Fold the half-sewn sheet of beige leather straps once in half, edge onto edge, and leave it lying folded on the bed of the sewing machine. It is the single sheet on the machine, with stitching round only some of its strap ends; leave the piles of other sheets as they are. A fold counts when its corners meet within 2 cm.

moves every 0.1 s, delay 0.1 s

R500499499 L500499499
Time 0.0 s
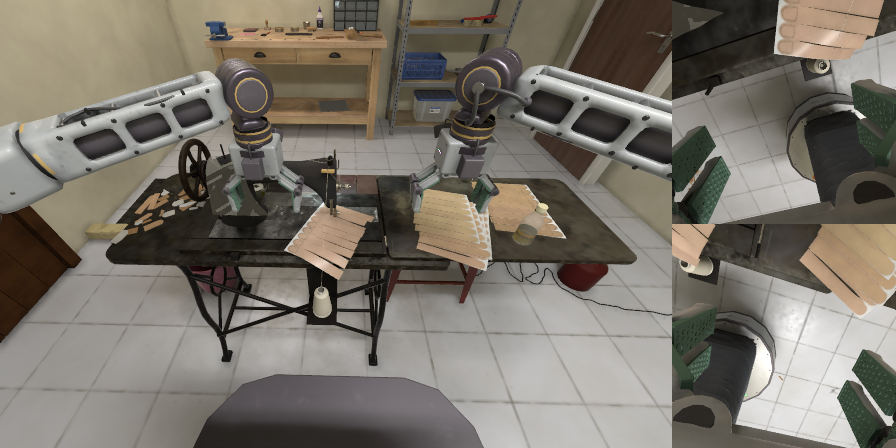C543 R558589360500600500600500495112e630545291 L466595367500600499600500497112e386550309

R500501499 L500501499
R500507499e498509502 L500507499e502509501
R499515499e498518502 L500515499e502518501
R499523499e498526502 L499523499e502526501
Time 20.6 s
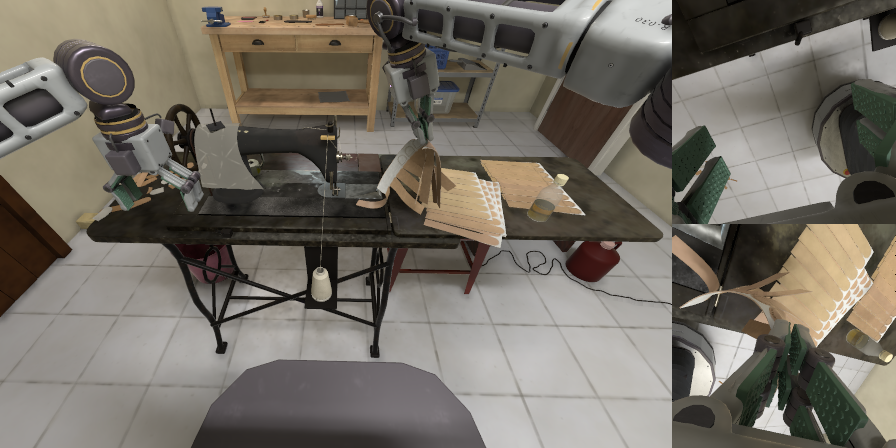C543 R550566394537593503592462508003e587520310 L419587359500600499600500497112e361550280

R507485500504514503500
R509482500505517504500
R509483501506517504500e498494498
R509483503507517503500
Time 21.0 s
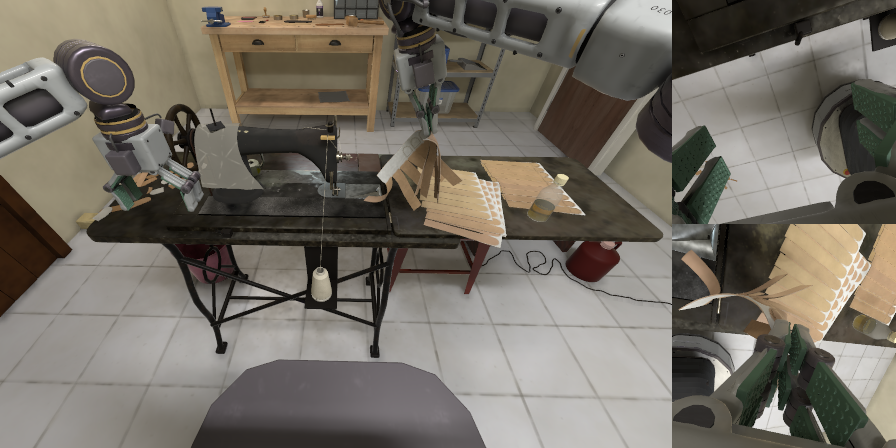C543 R552561395534594501594466491003e588519310 L419587359500600499600500497112e361550280

R508482504508516503500
R508483506509515503500
R509483509511515503500
R508485514513513503500
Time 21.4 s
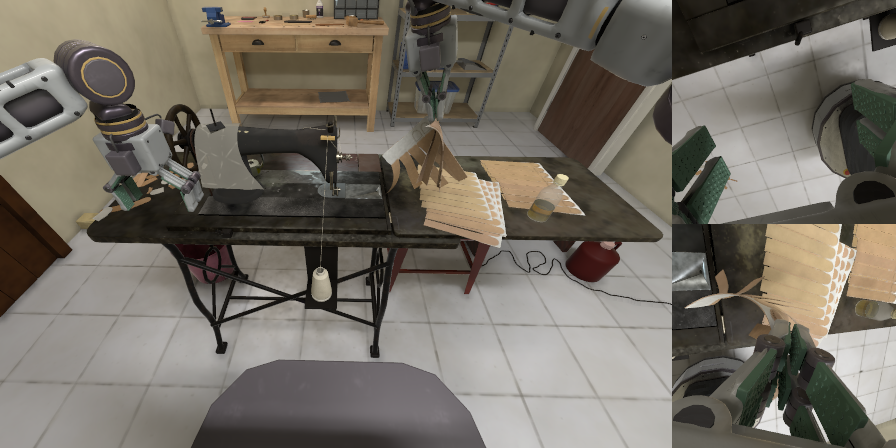C543 R556554397530595505589474462003e588516308 L419587359500600499600500497112e361550280

R507486518514511503500
R505489522515509502500
R504492525517508501500
R500500528517505499500
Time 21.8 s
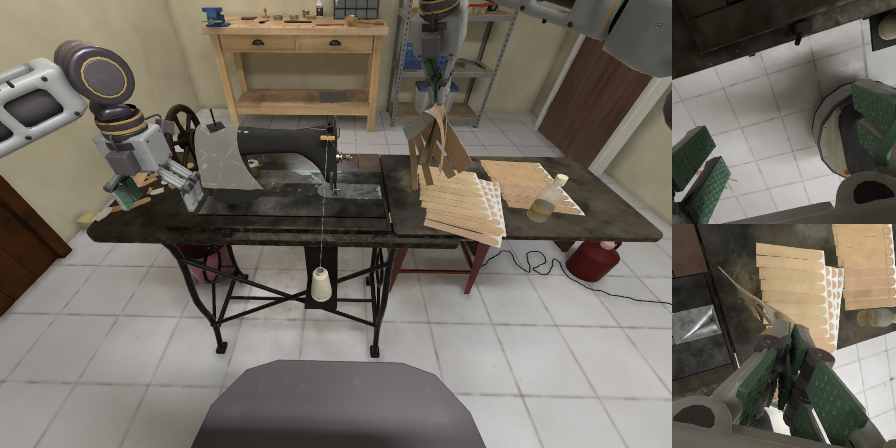C543 R558549406529594520582486444003e589515307 L419587359500600499600500497112e360550280

R497509527514502498500
R492522513504498497500
R488531496494495497500
R486534484487493498500
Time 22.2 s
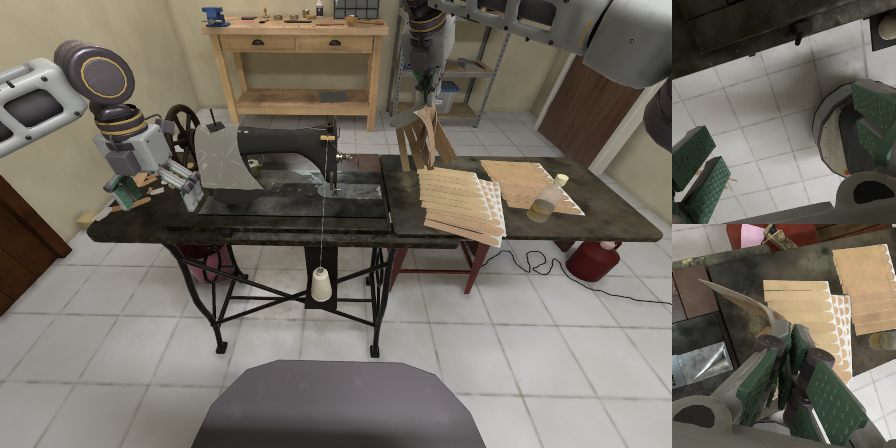C543 R556555414532590531581491442003e587517309 L419587359500600499600500497112e361550280

R486532479485491498500
R485529478486489498500
R485528479488487499500
R484526482490485500500
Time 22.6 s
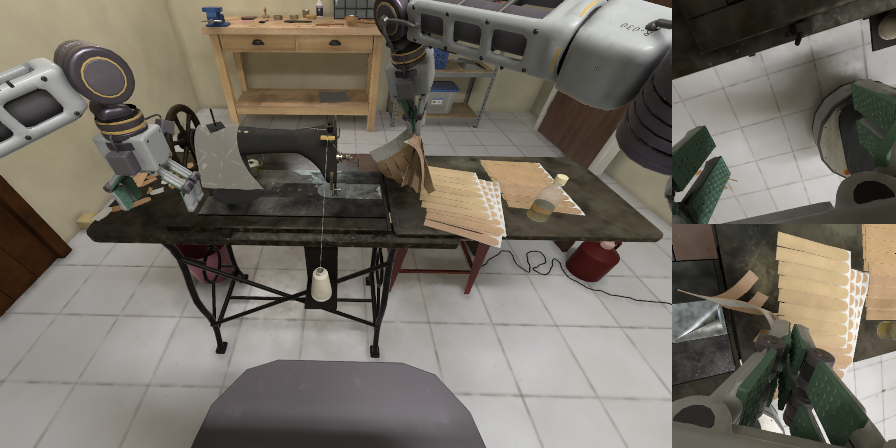C543 R550567408532593518586479454003e585522312 L419587359500600499600500497112e361550280

R485522485492485500500
R490512491495490500500
R497503496
hold
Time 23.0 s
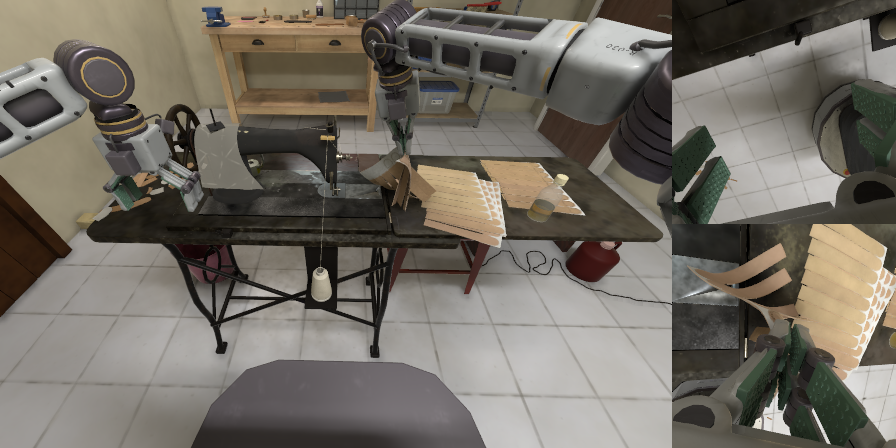C543 R544577402529595513593475475003e586525313 L419587359500600499600500497112e361550280

hold
hold
hold
hold
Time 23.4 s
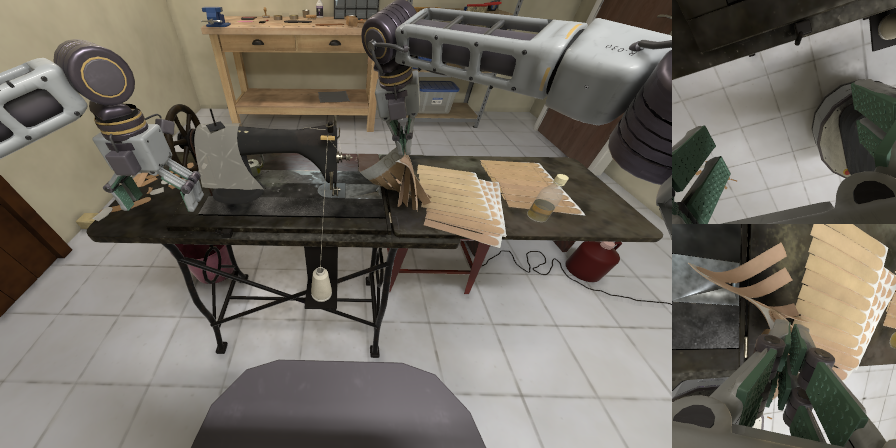C543 R544577402529595513593475475003e586525313 L419587359500600499600500497112e361550280

hold
hold
hold
hold
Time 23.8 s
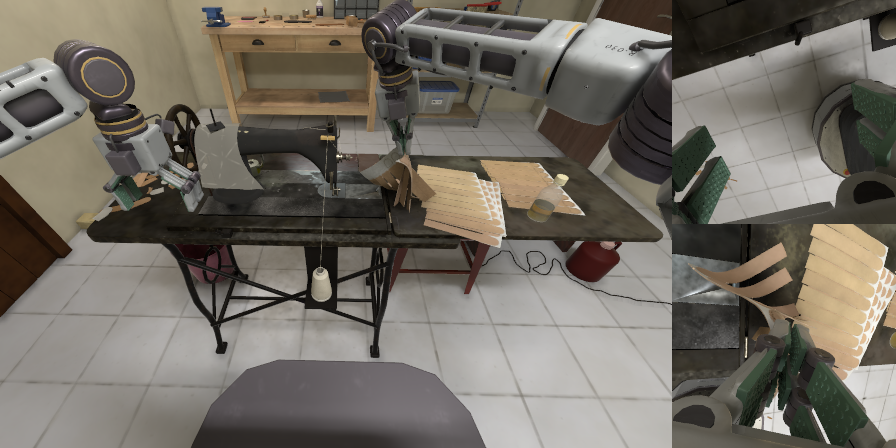C543 R544577402529595513593475475003e586525313 L419587359500600499600500497112e361550280

hold
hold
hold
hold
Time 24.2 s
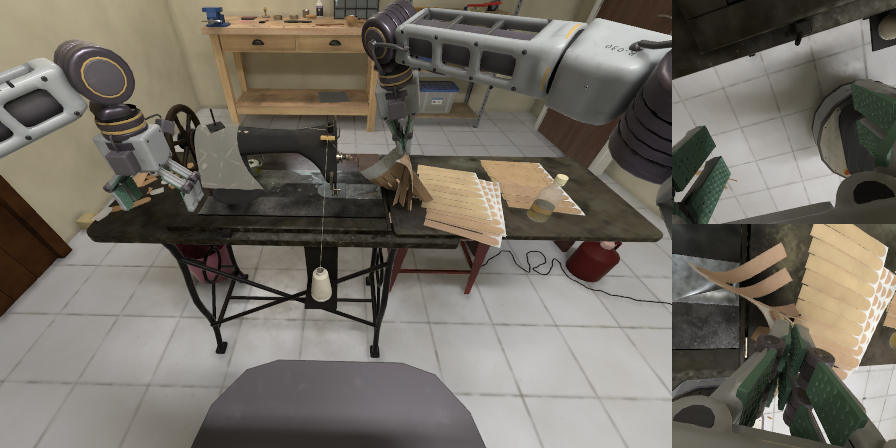C543 R544577402529595513593475475003e586525313 L419587359500600499600500497112e361550280

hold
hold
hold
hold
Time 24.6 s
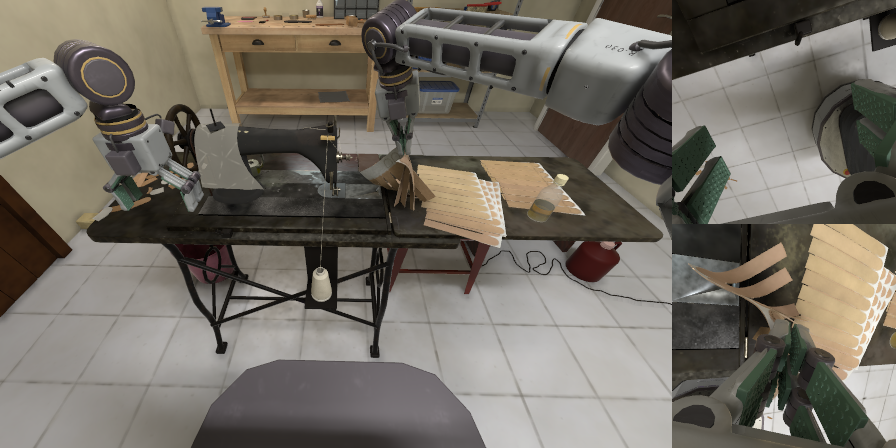C543 R544577402529595513593475475003e586525313 L419587359500600499600500497112e361550280

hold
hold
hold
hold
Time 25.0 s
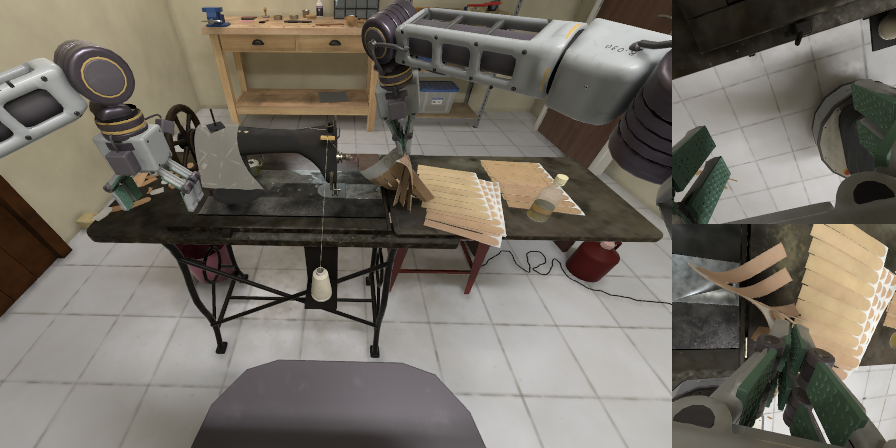C543 R544577402529595513593475475003e586525313 L419587359500600499600500497112e361550280

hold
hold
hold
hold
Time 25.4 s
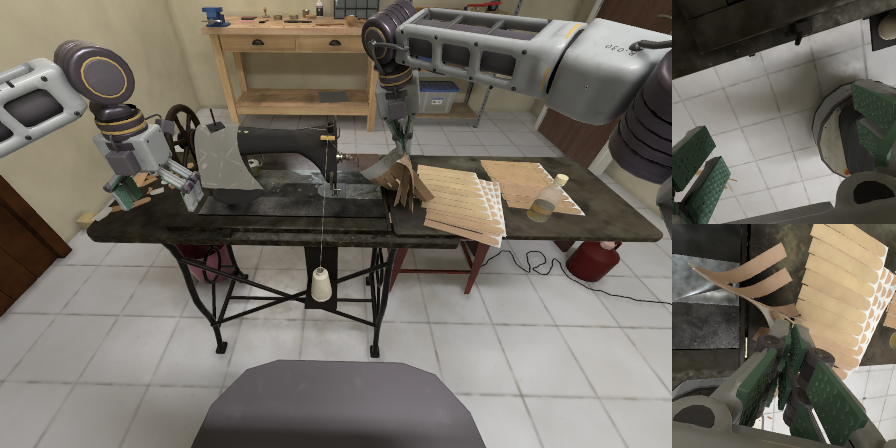C543 R544577402529595513593475475003e586525313 L419587359500600499600500497112e361550280

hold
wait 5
R491508494498493499500
R480518489496486498500
R472522486497483495500e487504504
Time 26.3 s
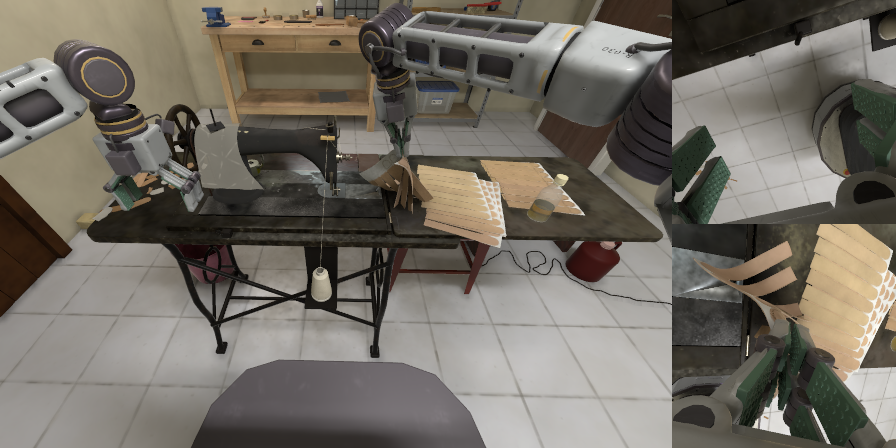C543 R541579401529595513595473481003e586525313 L419587359500600499600500497112e360550280

R472520486499485493500
R473521484500488493500
R476523483500491495500
R480527482499495500500
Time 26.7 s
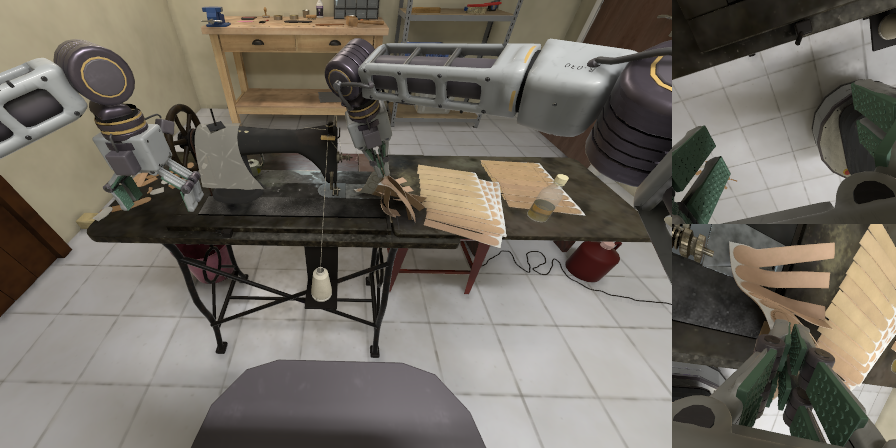C543 R529589395535592517593464501003e581526314 L419587359500600499600500497112e361550280

R484529481496497505500
R488531481494497510500
R490530484493496513500
R490526489493494515500
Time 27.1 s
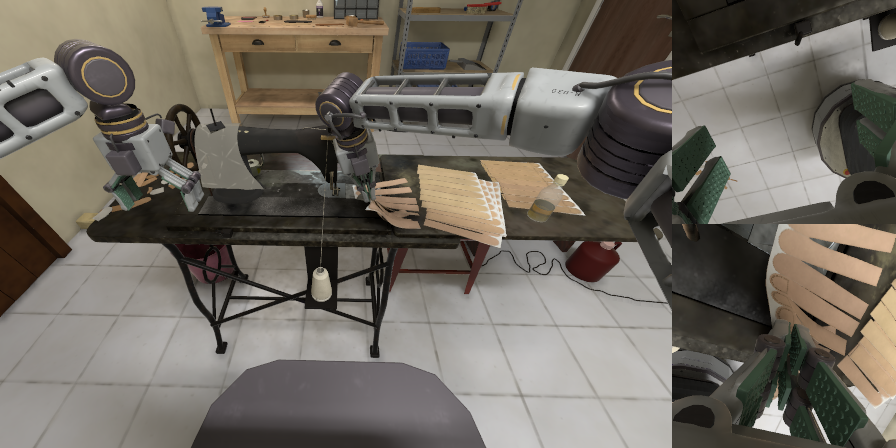C543 R522602388526596514596473508003e583531316 L419587359500600499600500497112e361550281

R489521495493492516500
R489517499494490515500
R489515502495489514500
R487513504495489514500
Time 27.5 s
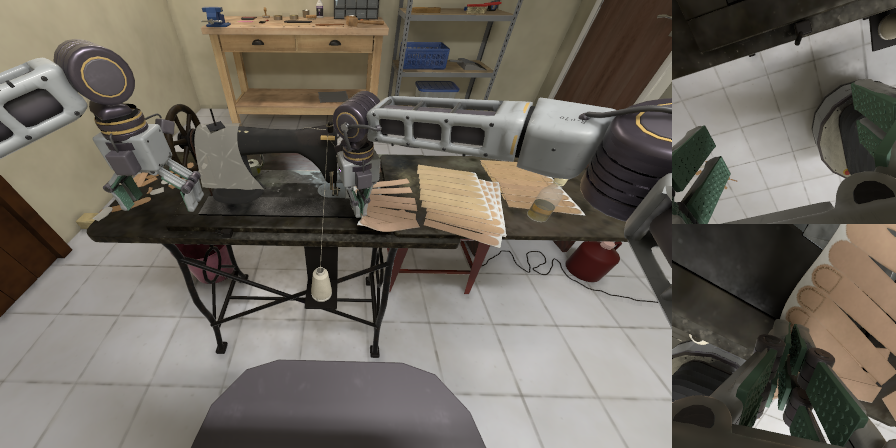C543 R517612387504600506597495522003e589540316 L419587359500600499600500497112e361550280

R489511504495489513500
R493506503497493508500
hold
hold
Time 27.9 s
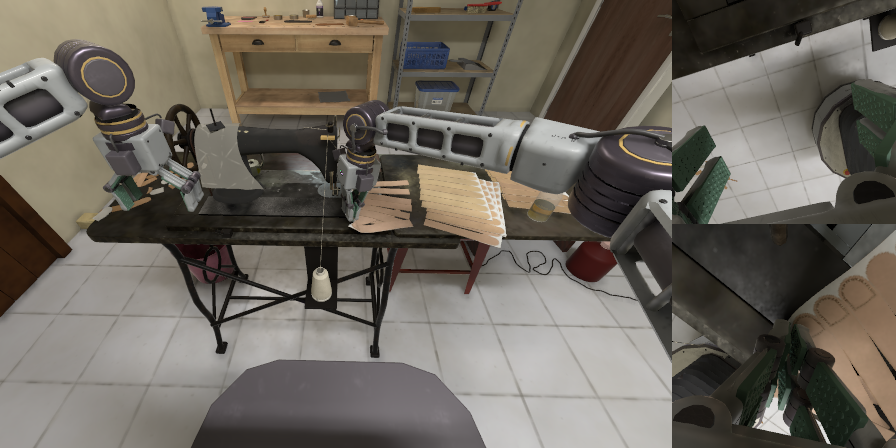C543 R513616389489599500594510533003e590547317 L419587359500600499600500497112e361550280

hold
R504490495497498495500
R507482491493497489500
R508474492493497487500
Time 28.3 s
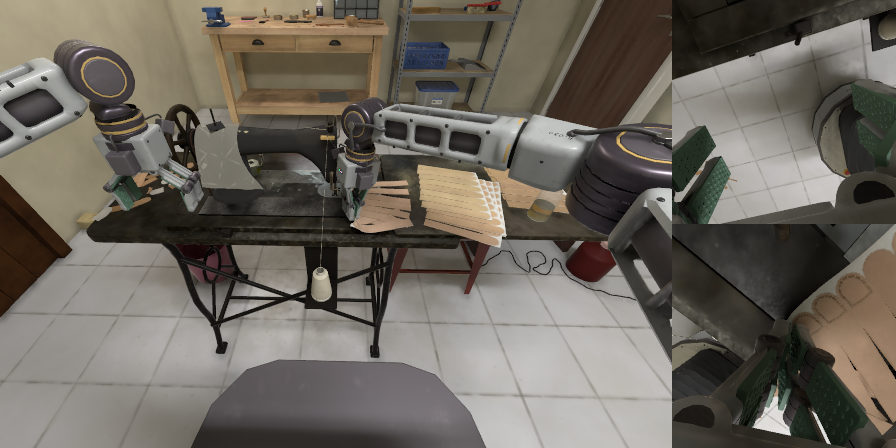C543 R513615388491600499594509534003e589546317 L419587359500600499600500497112e360550280

R510472497495498488500
R511471503499500491500
R511475508502502495500
R509490511505503501500
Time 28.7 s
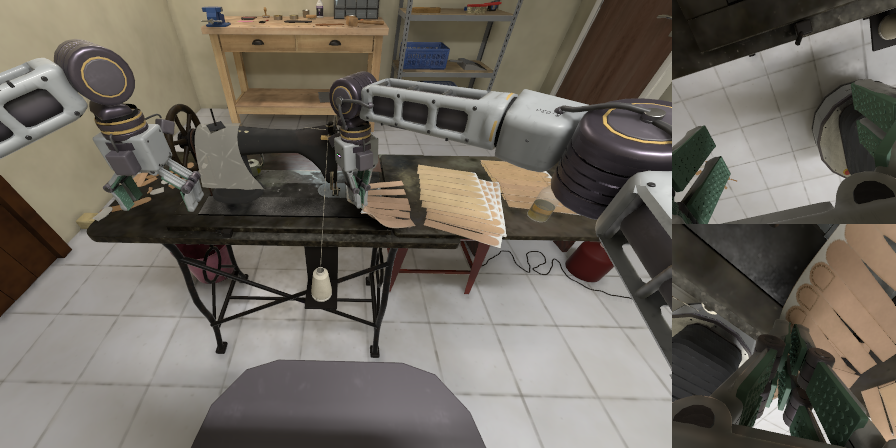C543 R518603388508599492593495536003e581540318 L419587359500600499600500497112e361550280

R505509512507502507500e512504498
R501522508507501511500
R496526503505499512500
R491527498500497511500
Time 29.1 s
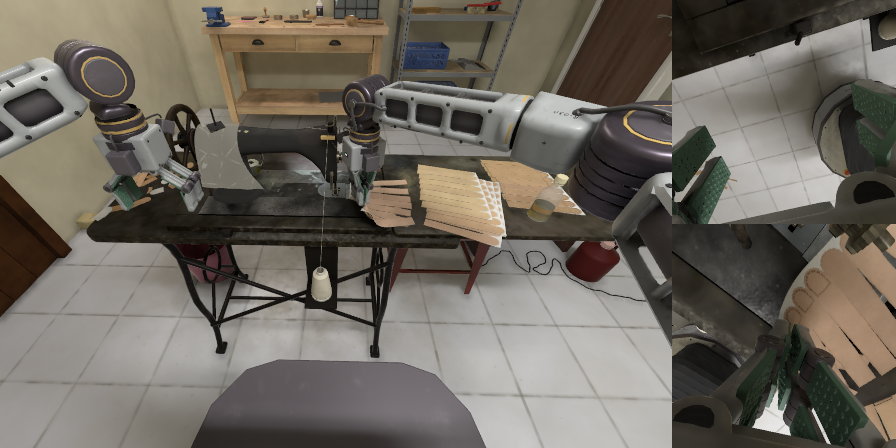C543 R519607392498600501594502533003e586541317 L419587359500600499600500497112e361550280

R489524494497496509500
R492514495
R497504497500499502500
hold
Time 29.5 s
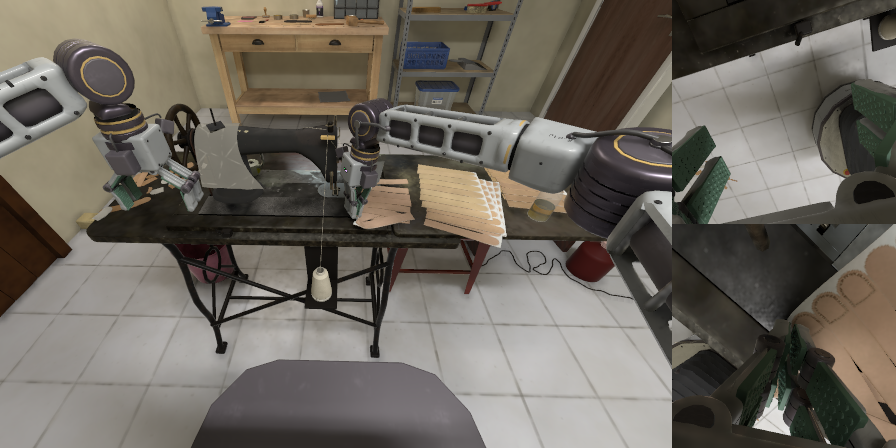C543 R515616391488599498592512537003e589548317 L419587359500600499600500497112e361550280

hold
hold
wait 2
R502499500
hold
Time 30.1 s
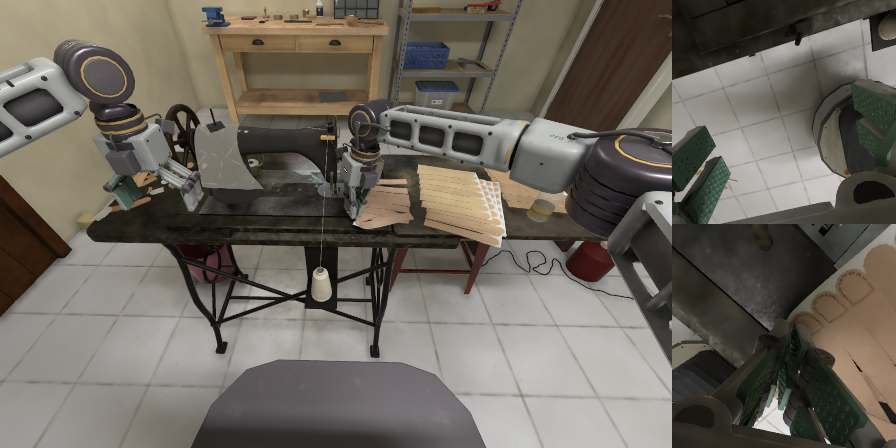C543 R515616391488599499592512537003e589548317 L419587359500600499600500497112e361550280

hold
hold
R499497498500500500527
R498495497
R498492497
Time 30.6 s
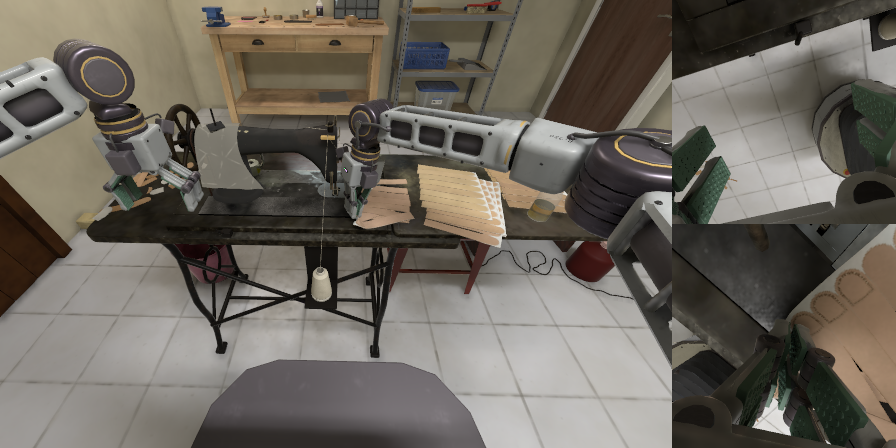C543 R515616391488599499592512537006e589548317 L419587359500600499600500497112e361550280

R499489498
R502482499
R505478500500501500540
R506482499498508501540
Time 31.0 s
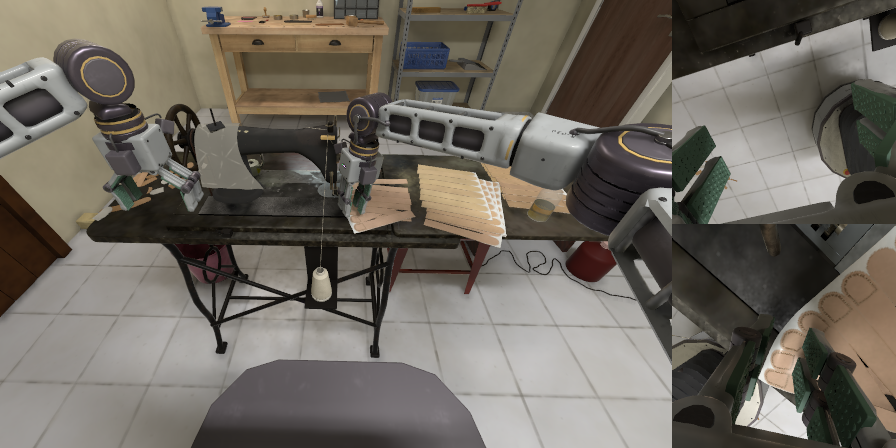C543 R514613391488599499592512537030e589546317 L419587359500600499600500497112e361550280

R507490496497515502540
R507494495496518502534
R506494496496519501500
R506494495496519501500
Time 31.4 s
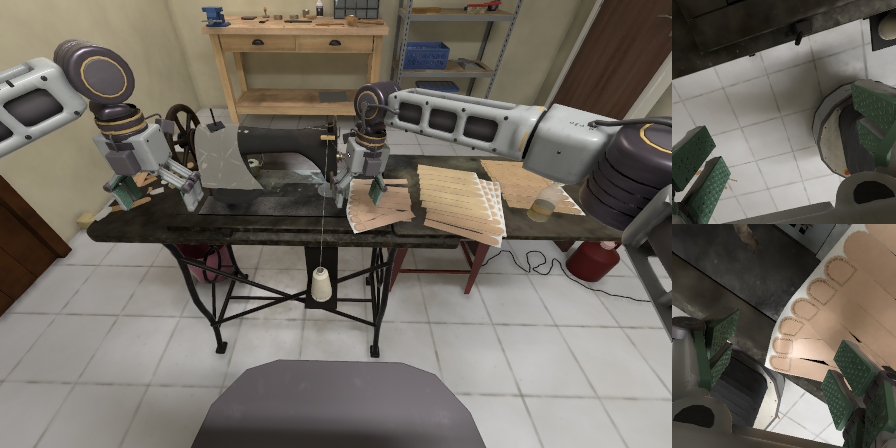C543 R517607390485599497597515520090e592544316 L419587359500600499600500497112e361550280

R506494495496519502500
R506494496496519502500e504495498
R506494496496519501500e503494498
R506493495496518501500e505499498
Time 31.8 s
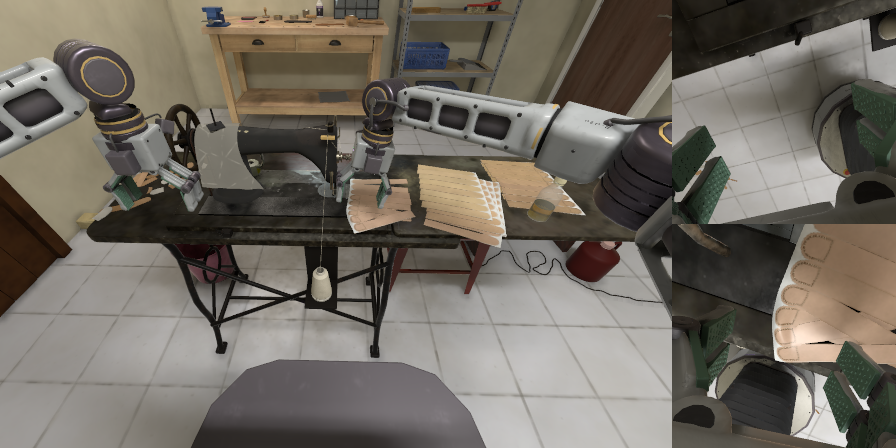C543 R519605388482598496598517491090e595543314 L419587359500600499600500497112e361550280

R506493495496518502500e506500498
R506494495496519502500
R506493495497519501500
R505493495496519501500
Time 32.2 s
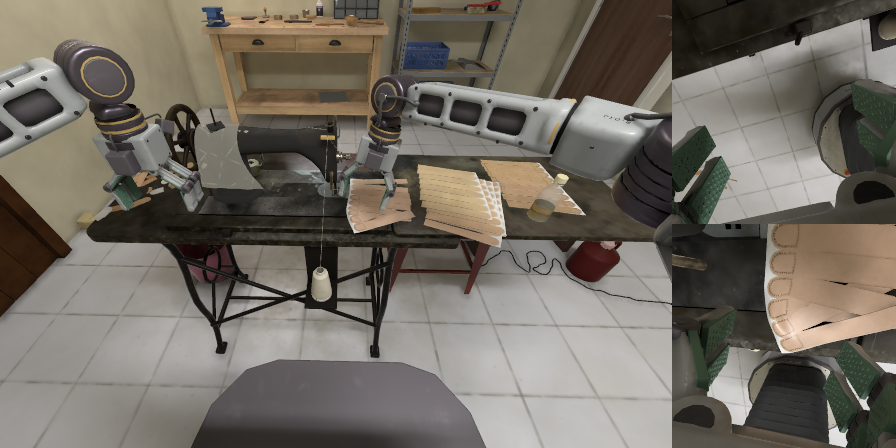C543 R521603387479598496591518463090e599541313 L419587359500600499600500497112e361550280

R505493495496519502500
R504493495496518502500
R504493495496518501500
R504493495496519501500
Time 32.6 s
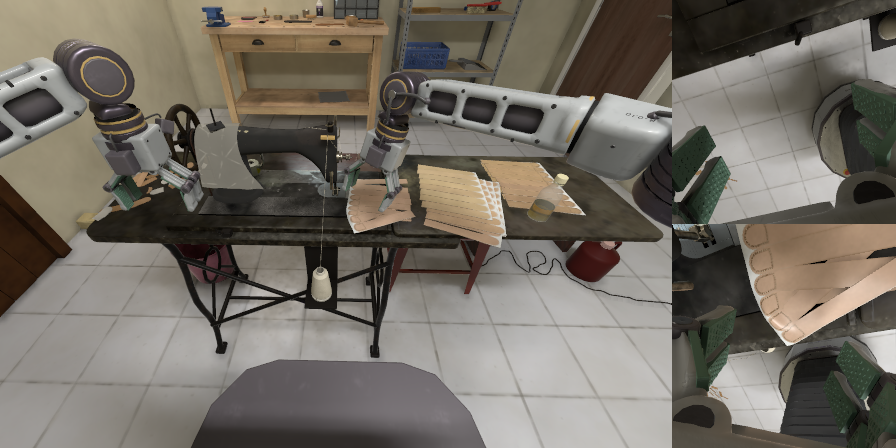C543 R523600385476597496577517439090e603540311 L419587359500600499600500497112e361550280

R503492495497519502500
R502492495497519502500
R501492495496518502500
R499492496496518501500e500495499
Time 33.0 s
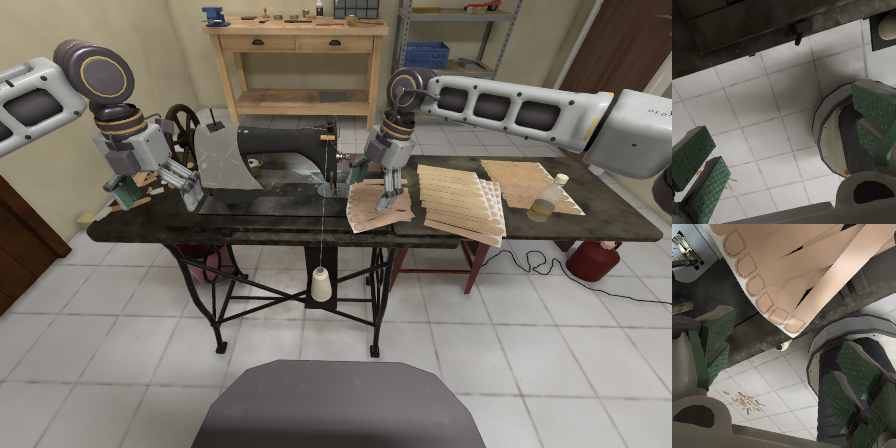C543 R523598383473596499557515419090e606538309 L419587359500600499600500497112e360550280

R497492496496519501500e499493499
R495493496496519502500e499494499
R495495497496519502500
R494495498496518502500
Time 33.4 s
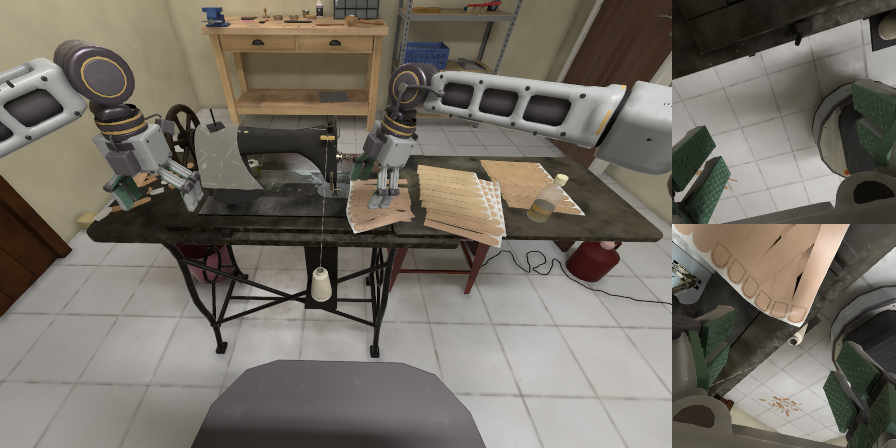C543 R522595382472596500535511407090e607535308 L419587359500600499600500497112e361550280

R494495498496518501500
R493496499497519501500
R493496499497518501500
R496497499498511501500
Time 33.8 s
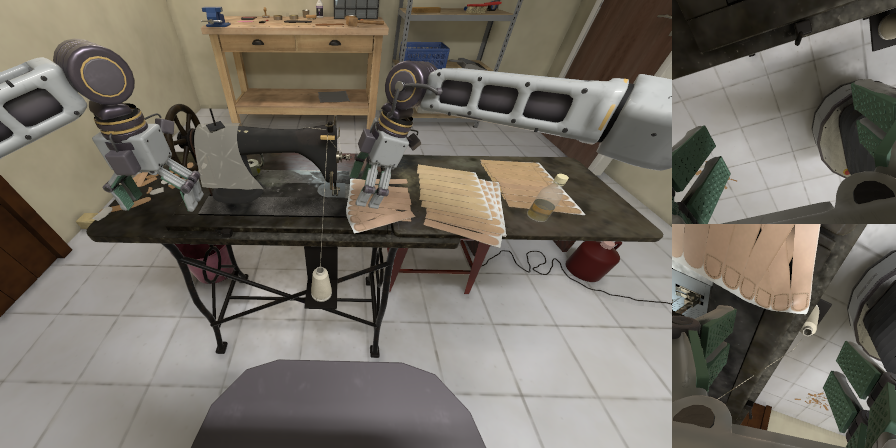C543 R519594382470595503505505400090e606533307 L419587359500600499600500497112e361550280

hold
hold
hold
R505510496503495497466
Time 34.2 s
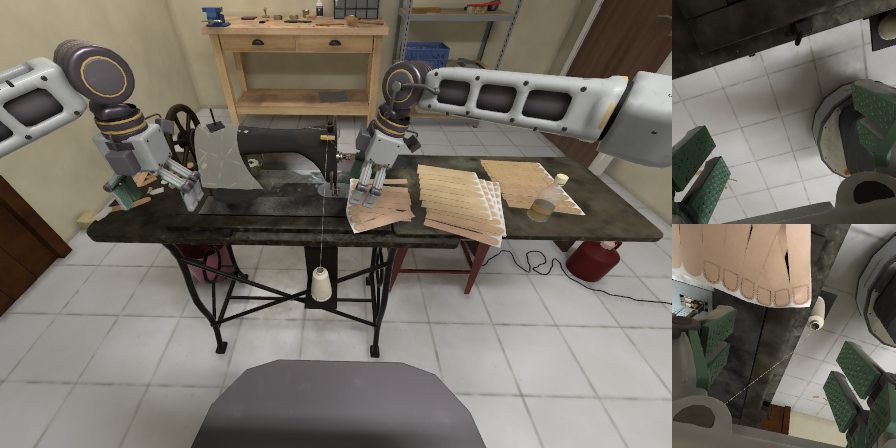C543 R518593382470595505495503400090e606533307 L419587359500600499600500497112e361550281

R509521495506490493500
R511526494507488490500
R511525495507488490500e497499501
R510525495507489490500
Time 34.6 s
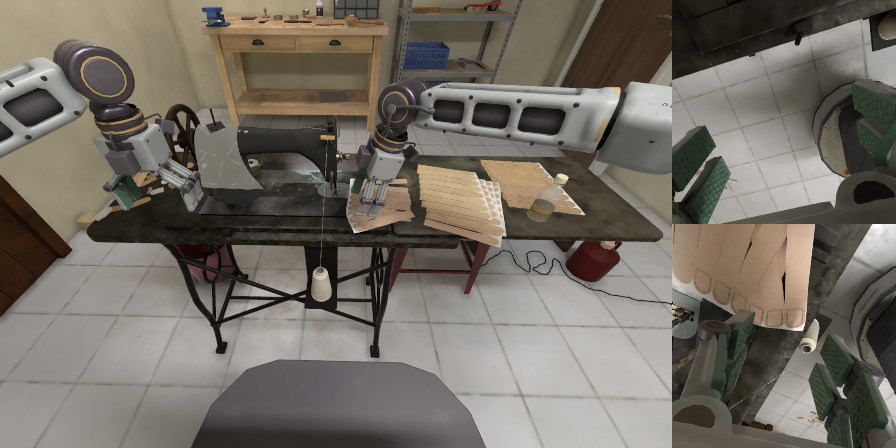C543 R520601381477597508507509401062e607534307 L419587359500600499600500497112e360550281

R510524495507489491500
R510525494507488491500
R510525495507489491500
R507523496505493494500
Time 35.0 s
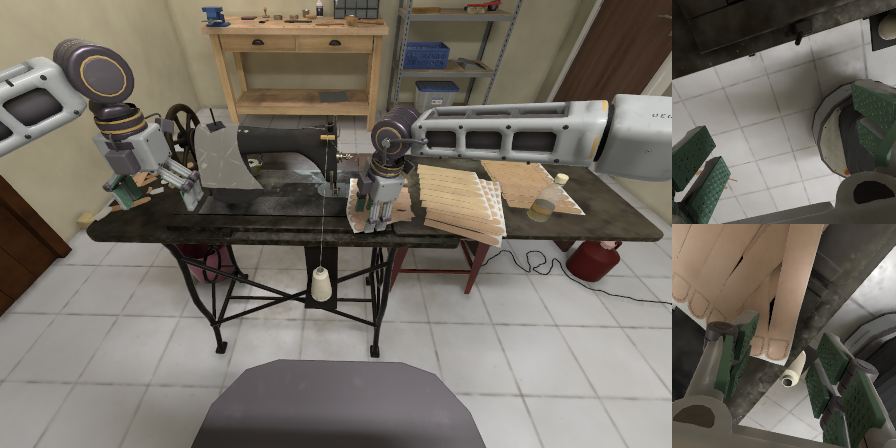C543 R525613379491598516527518405056e606533307 L419587359500600499600500497112e361550281

R503519498
R501514499
R500509499500501500500
R499505495501505501500
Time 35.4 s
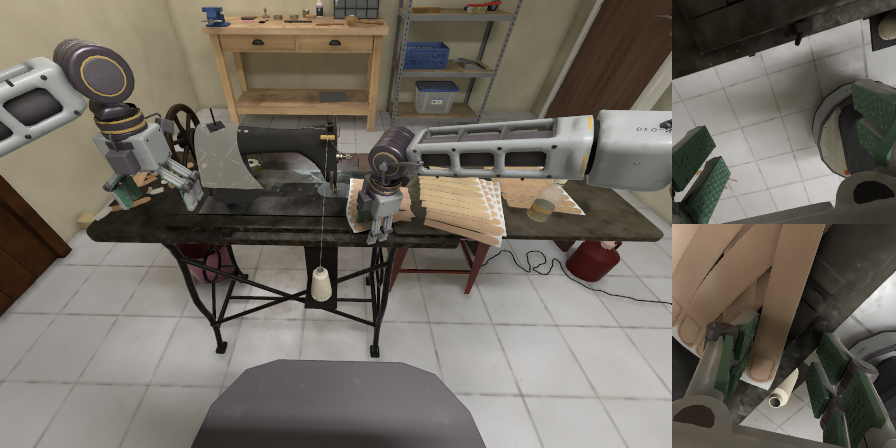C543 R526621379493598519532520407056e606536308 L419587359500600499600500497112e361550281

R498506491502509501500
R496506488503512501500
R495506487504513501500
R495505487503513501500
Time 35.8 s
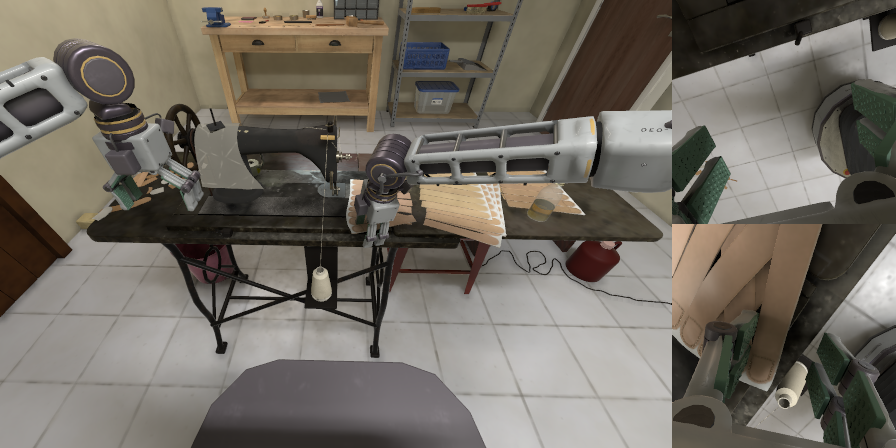C543 R524621376495597525519526405056e606534308 L419587359500600499600500497112e361550281

R497505488502511501500e494495502
R499505491501506500500
hold
R501504497498501500500
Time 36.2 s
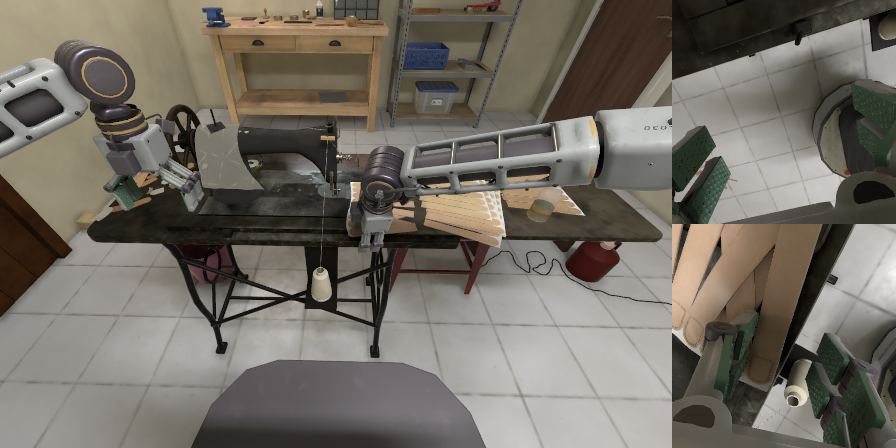C543 R523622373497595531507531405057e606532308 L419587360500600499600500497112e361550281

hold
hold
R501502500498500499488
R501501502498500499477
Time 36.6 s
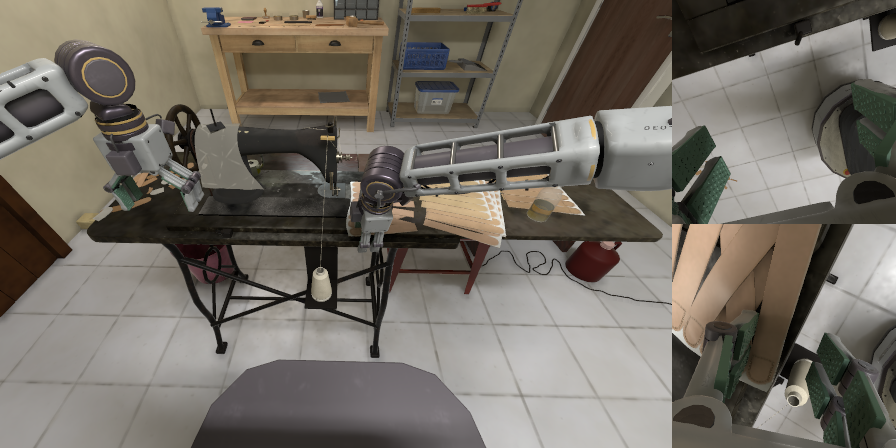C543 R522622373497595531506531405056e606532308 L419587360500600499600500497112e361550281

R501500504497500500500
R501502503495500500485
R502502505491500499500
R502502505486500498491
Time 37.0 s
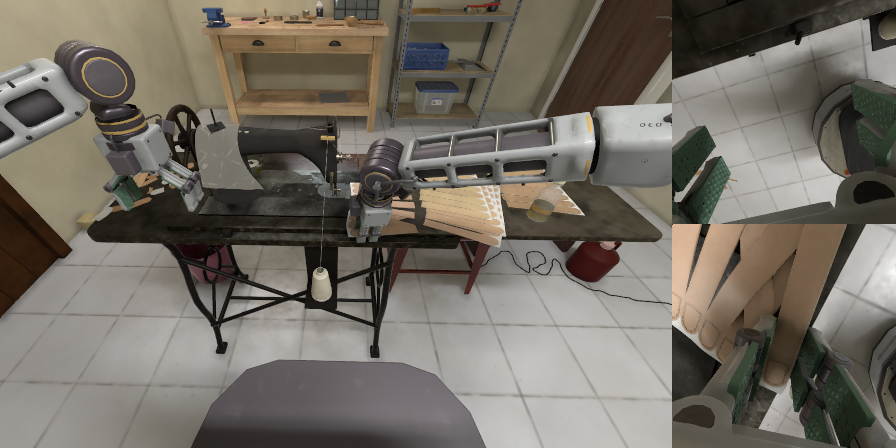C543 R522620375497595530506530405026e605532308 L419587360500600499600500497112e361550281

R501502506483500498500
R501502505483500498493
R501503505486500498500
R501503504490500499495
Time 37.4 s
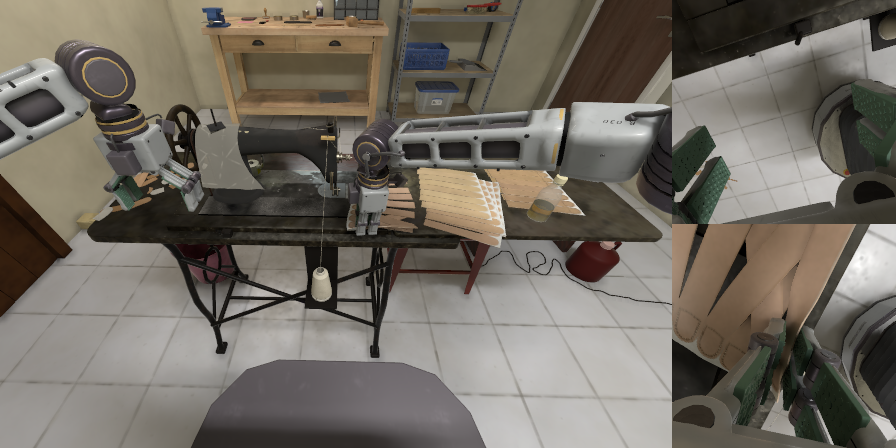C543 R522619378499600507507507400010e599535312 L419587360500600499600500497112e361550281

R501503504494500500495
R501503503
R501502502
R501501500
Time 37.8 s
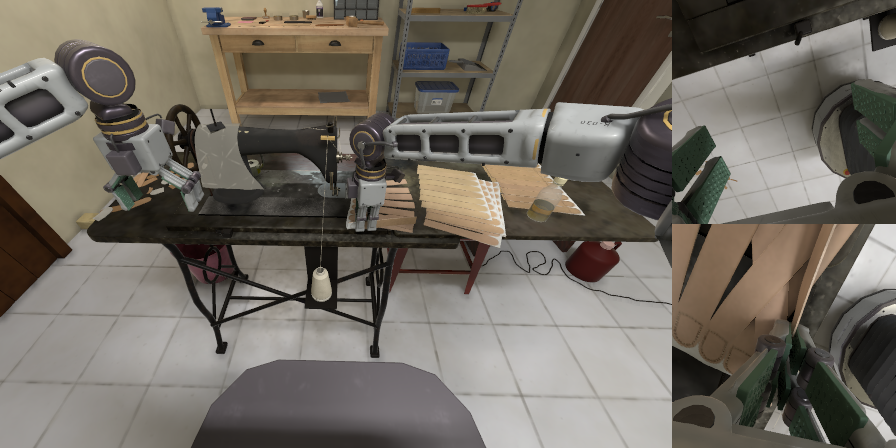C543 R522619380500600500507500400002e595537314 L419587360500600499600500497112e361550281

R501499499
R501496499
R501488500
R501481500
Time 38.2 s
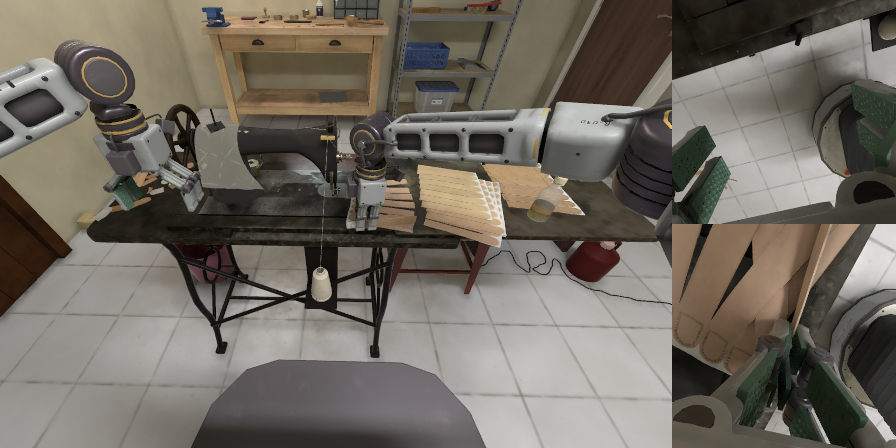C543 R522619380500600500507500400002e595537314 L419587359500600499600500497112e361550281

R501485499
R501494499
hold
hold
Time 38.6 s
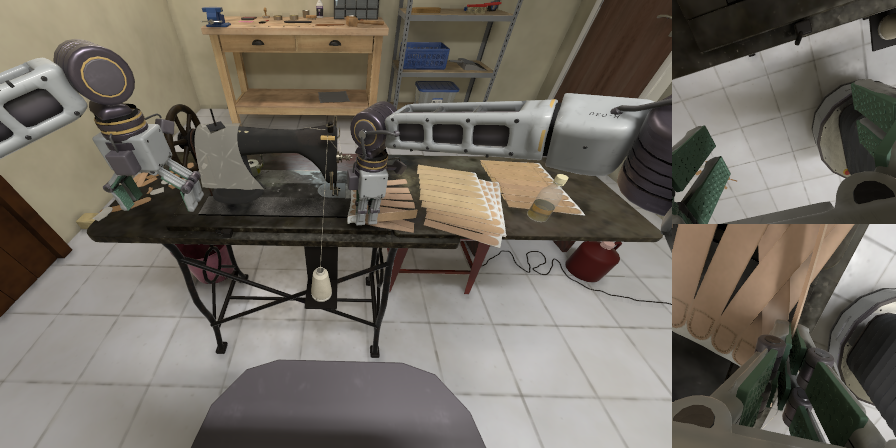C543 R522614380500600500507500400002e595536313 L419587359500600499600500497112e361550281

hold
hold
R503487504501501504500
R505475511501501508500
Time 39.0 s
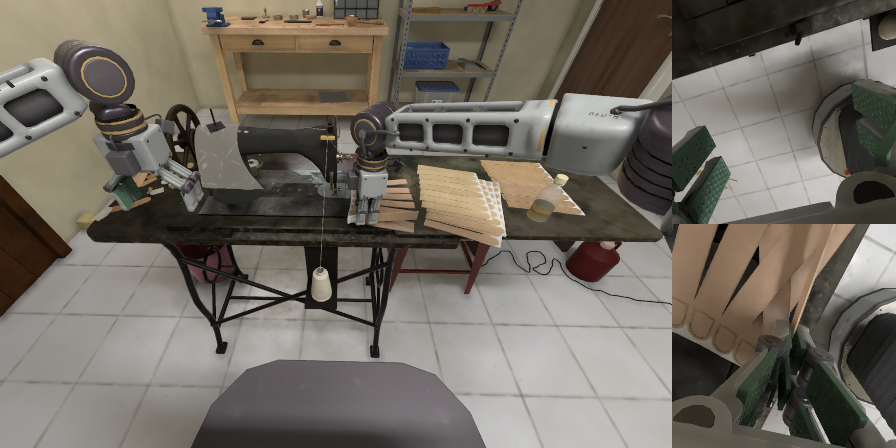C543 R522614380499600500507500400002e595536313 L419587359500600499600500497112e361550280

R508470517502500510500
R507473519502500510500
R508477524502500510500
R508481528503500509500
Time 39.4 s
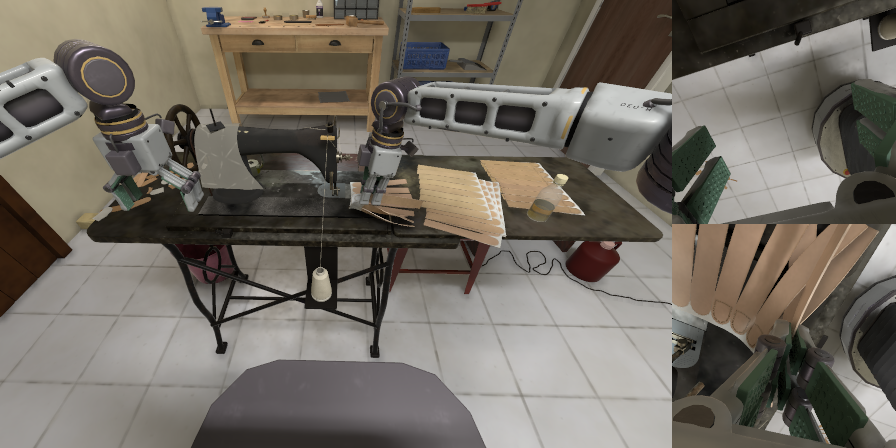C543 R525603388485599503506504400002e600535311 L419587359500600499600500497112e360550281

R508487531504501508500e494506504
R507493533504501507500e488506506
R506498534504501505500e483509508
R505501534505502503500e479512511
